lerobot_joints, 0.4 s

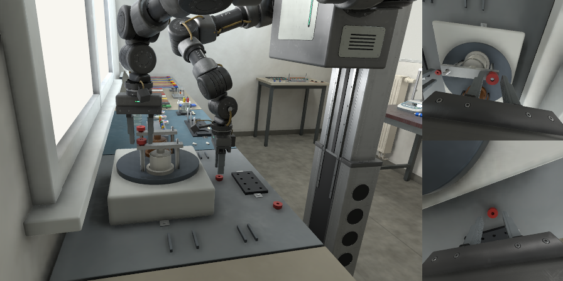R joints 73 -3 -127 103 -57 -24 19, 326 -37 49, 0 0 -100, -7 -100 0, 42. L joints 88 3 -110 69 -70 5 62, 573 69 193, 0 0 -100, 100 -8 0, 36. Torso joints 895. Base. Camera 554 829 454, -21 -92 -33, -98 21 4
{"right_j1.pos": 73.5, "right_j2.pos": -3.4, "right_j3.pos": -127.3, "right_j4.pos": 102.5, "right_j5.pos": -57.4, "right_j6.pos": -23.6, "right_j7.pos": 18.7, "right_grip.pos": 38, "left_j1.pos": 87.7, "left_j2.pos": 3.3, "left_j3.pos": -110.1, "left_j4.pos": 69.3, "left_j5.pos": -70.5, "left_j6.pos": 5.0, "left_j7.pos": 62.5, "left_grip.pos": 33, "t1.pos": 895.3, "forward.pos": 0.0, "left.pos": 0.0, "turn_left.pos": 0.0}

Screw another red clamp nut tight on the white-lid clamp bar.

{"right_j1.pos": 72.7, "right_j2.pos": -3.5, "right_j3.pos": -127.6, "right_j4.pos": 101.5, "right_j5.pos": -57.0, "right_j6.pos": -23.9, "right_j7.pos": 18.0, "right_grip.pos": 38, "left_j1.pos": 88.5, "left_j2.pos": 2.9, "left_j3.pos": -112.2, "left_j4.pos": 69.7, "left_j5.pos": -68.8, "left_j6.pos": 6.2, "left_j7.pos": 52.3, "left_grip.pos": 15, "t1.pos": 895.2, "forward.pos": 0.1, "left.pos": 0.0, "turn_left.pos": 0.0}
